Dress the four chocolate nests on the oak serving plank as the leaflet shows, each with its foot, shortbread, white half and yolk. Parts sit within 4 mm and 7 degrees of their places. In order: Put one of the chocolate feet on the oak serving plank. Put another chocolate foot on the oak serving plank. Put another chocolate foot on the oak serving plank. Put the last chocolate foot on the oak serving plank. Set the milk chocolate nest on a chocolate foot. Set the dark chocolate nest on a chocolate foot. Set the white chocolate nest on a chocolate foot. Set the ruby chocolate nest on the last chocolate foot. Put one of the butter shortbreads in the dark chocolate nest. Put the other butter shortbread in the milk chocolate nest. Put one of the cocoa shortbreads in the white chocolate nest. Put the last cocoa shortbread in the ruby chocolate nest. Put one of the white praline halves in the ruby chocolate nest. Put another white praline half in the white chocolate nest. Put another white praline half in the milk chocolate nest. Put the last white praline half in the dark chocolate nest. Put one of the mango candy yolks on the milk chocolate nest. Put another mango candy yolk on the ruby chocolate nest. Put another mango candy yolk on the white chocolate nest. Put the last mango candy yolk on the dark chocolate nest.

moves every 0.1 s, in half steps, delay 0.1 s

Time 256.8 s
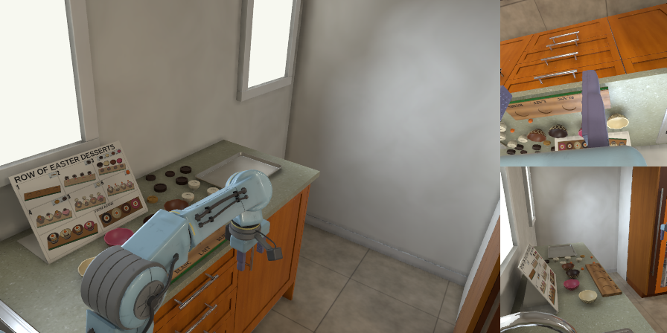C526 R500654428500600500444500417072e456609360

hold
R500494500
R500480500e500482500
R500464500e500464500
R500452500e500456500
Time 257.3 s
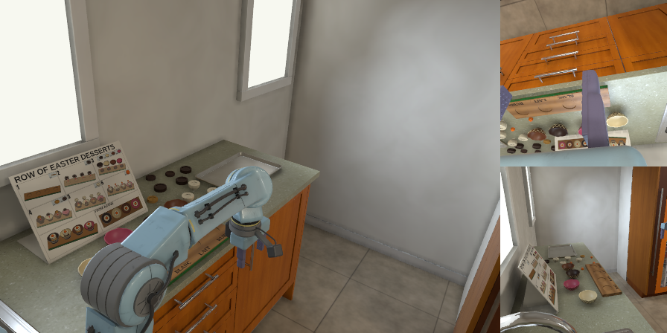C526 R500651428500600500444500417072e456607360

R500452500e500458500
R500454500e500458500
R500462500e500458500
R500474500e500460500
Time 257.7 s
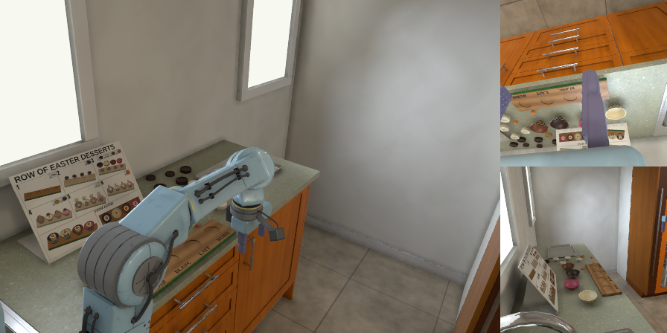C526 R500641428500600500444500417072e456598360

hold
R500498500
hold
hold
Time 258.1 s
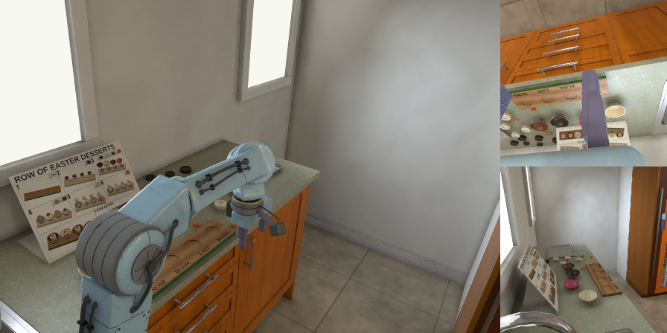C526 R500639428500600500444500417072e456593360

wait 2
B500497500
B500492499
B500486499
B500481499
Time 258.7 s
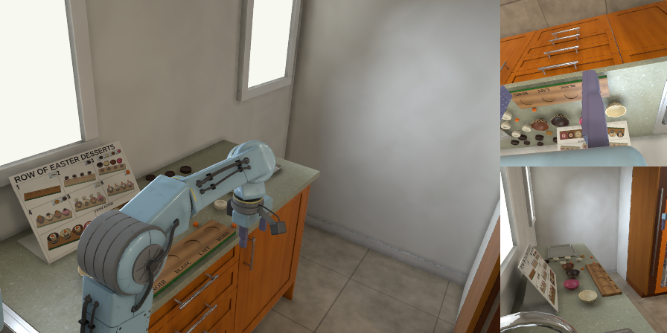C526 R501639429500600500444500417072e457593361

B500476498
B500471498
B500466498
B501462497
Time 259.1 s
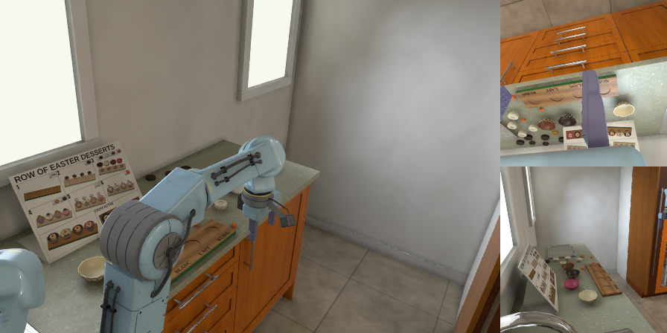C526 R507639437500600500444500417072e463593370

B501458496
B500453496
B500450497
B501446497
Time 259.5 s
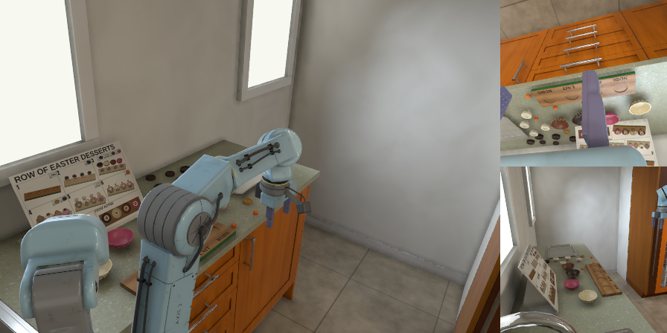C526 R518639452500600500443500418072e473593385

B502442496
B502440495
B501437495
B501434495
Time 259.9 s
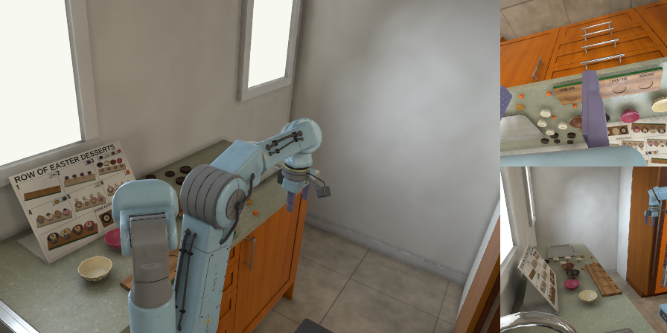C526 R533639472500600500442500419072e487593405

B503432495
B503430495
B502429495
B503427495
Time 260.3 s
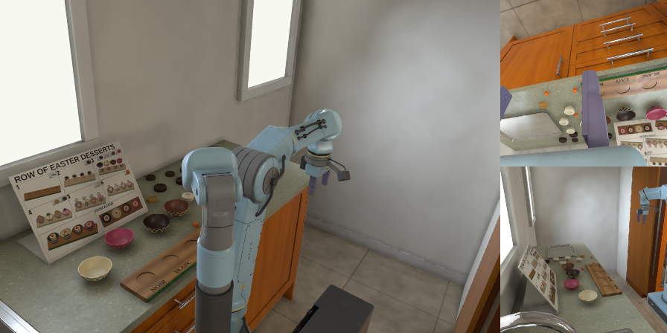C526 R550639496500600500441500420072e504593429

B504427494
B504428494
B504428495
B505428495
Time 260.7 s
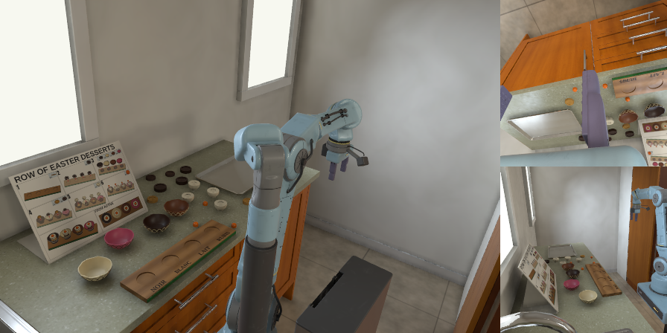C526 R570639521500600500439500421072e522593456

B505428495
B504429495
B505431495
B506433495
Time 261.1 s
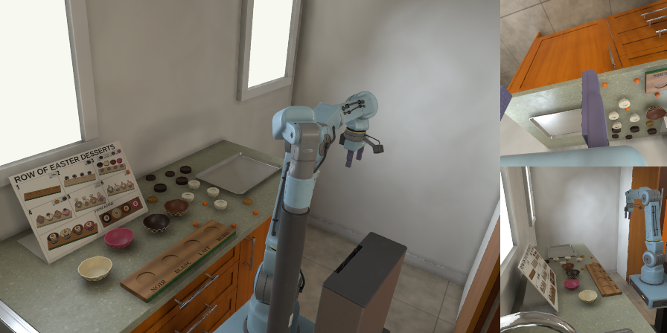C526 R589639546500600500438500421072e540593481

B505436495
B505439495
B505442496
B505444496
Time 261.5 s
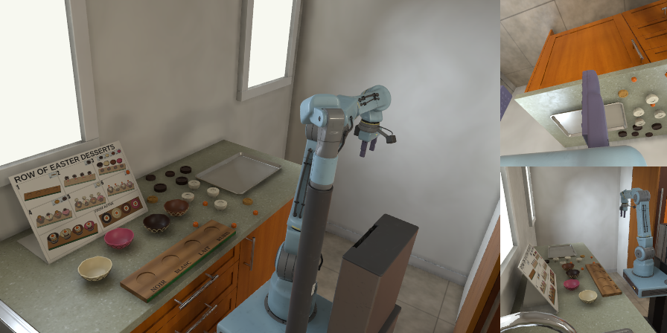C526 R606639569500600500437500422072e556593505

B505448496
B505452496
B505456497
B504461497
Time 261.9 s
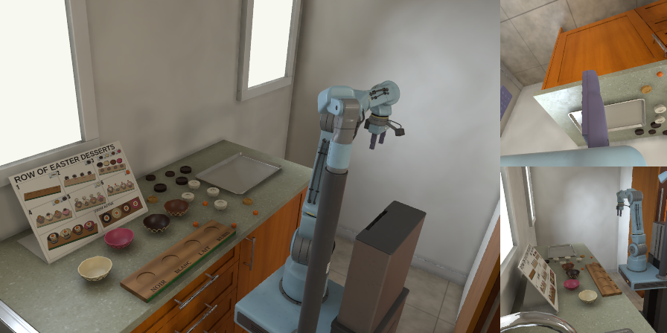C526 R620639587500600500436500423072e569593524

B503465497
B503469498
B503475499
B503481499
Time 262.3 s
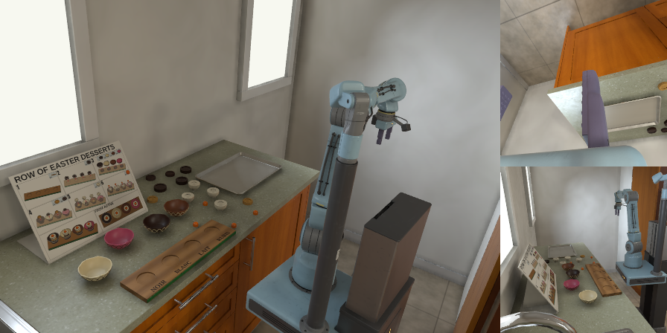C526 R630639600500600500435500424072e578593537

B501491498
hold
hold
hold
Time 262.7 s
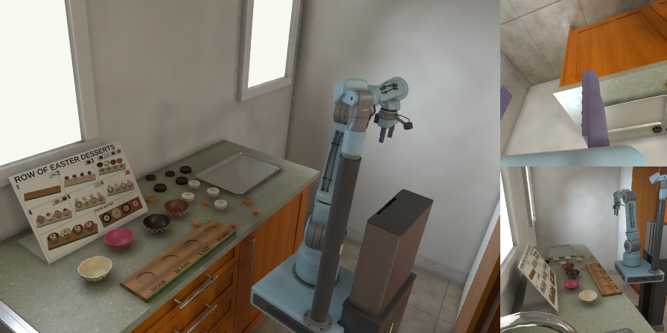C526 R633639604500600500435500424072e581593541

hold
hold
hold
hold
